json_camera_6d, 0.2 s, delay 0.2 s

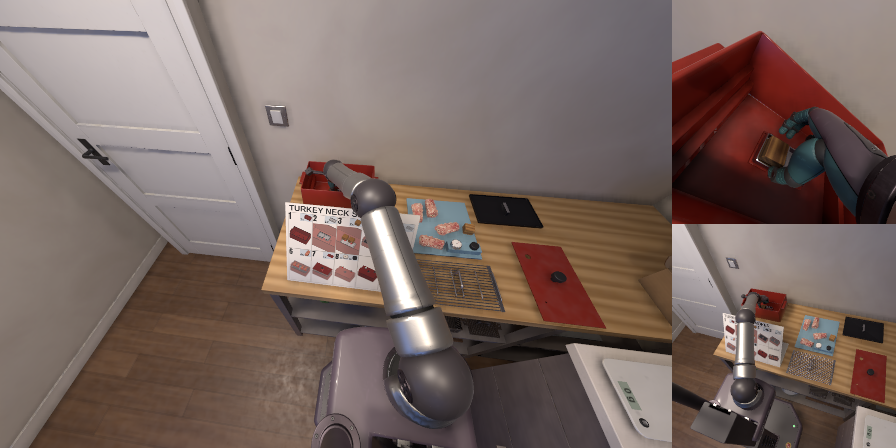R -10 -163 1055, 0 60 80, 11 -79 60, 55, tips 15 12 125, 24 81 126, 6 82 125, -10 41 64, -22 39 58. Base. Camera 791, 0 -60 -80
{"arm": {"position": [-0.010, -0.163, 1.055], "rotation": [-0.993, -0.092, 0.068, 0.114, -0.793, 0.598], "gripper": 0.055, "thumb": [0.015, 0.012, 0.125], "index": [0.024, 0.081, 0.126], "middle": [0.006, 0.082, 0.125], "ring": [-0.010, 0.041, 0.064], "little": [-0.022, 0.039, 0.058]}, "base": [0.000, 0.000, 0.000]}

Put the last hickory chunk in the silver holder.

{"arm": {"position": [0.051, -0.190, 0.981], "rotation": [-0.991, -0.106, 0.080, 0.133, -0.791, 0.597], "gripper": 0.056, "thumb": [0.015, 0.011, 0.125], "index": [0.024, 0.082, 0.126], "middle": [0.006, 0.082, 0.125], "ring": [-0.010, 0.040, 0.065], "little": [-0.021, 0.039, 0.059]}, "base": [0.000, 0.000, 0.000]}
